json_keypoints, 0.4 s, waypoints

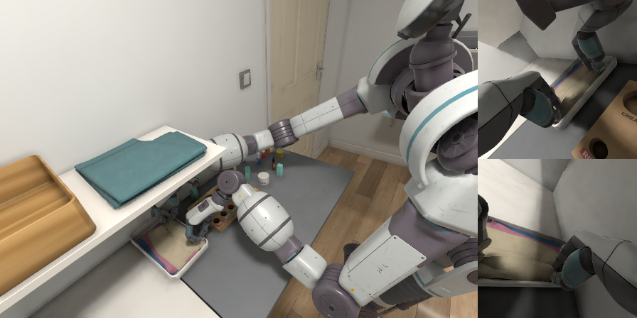R 873 96 53, 7 7 -100, 70 70 10, 9, tips 22 43 153, 30 72 155, 6 73 154. L 704 148 57, 12 12 -99, -70 -70 -17, 0, tips 21 -53 151, 30 -67 154, 6 -68 153. Base. Camera 356 604 755, 27 -78 -57, -96 -27 -9
{"right": {"points": [865.2, 87.9, 172.5, 862.8, 86.0, 51.6, 883.4, 106.5, 54.4], "thumb": [21.9, 42.8, 152.8], "index": [29.7, 72.0, 154.5], "middle": [6.0, 72.7, 154.3]}, "left": {"points": [689.9, 134.3, 175.5, 697.3, 141.3, 55.5, 711.3, 155.3, 58.9], "thumb": [20.7, -52.8, 151.3], "index": [29.7, -66.9, 153.9], "middle": [5.7, -67.8, 153.4]}, "base": [0.0, 0.0, 0.000]}

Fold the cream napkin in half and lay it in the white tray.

{"right": {"points": [870.4, 98.0, 163.6, 870.1, 98.0, 43.2, 884.2, 112.1, 44.8], "thumb": [22.9, 56.8, 148.6], "index": [29.7, 61.3, 151.4], "middle": [6.1, 67.4, 152.1]}, "left": {"points": [697.8, 147.7, 167.5, 701.4, 151.7, 47.2, 715.7, 166.0, 49.8], "thumb": [22.2, -54.9, 150.8], "index": [29.4, -65.1, 153.0], "middle": [6.1, -67.5, 153.4]}, "base": [0.1, 0.2, 0.000]}
